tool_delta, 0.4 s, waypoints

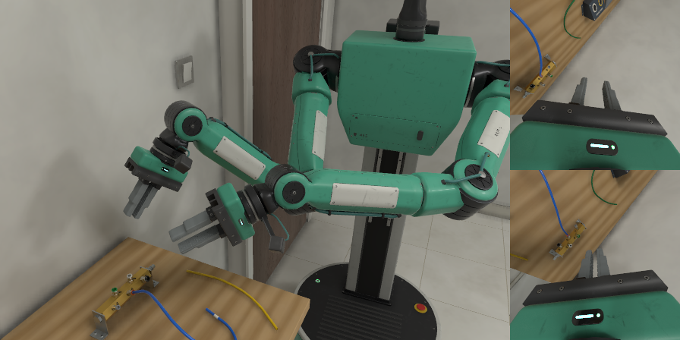R -244 458 694, -51 79 -35, -63 -62 -47, 9. L -127 442 577, -89 35 -29, -25 -91 -33, 31. Camera 721, 0 47 88, 100 0 0

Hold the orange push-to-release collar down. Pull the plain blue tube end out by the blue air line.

R502501501498499497501 L500499502499501501500
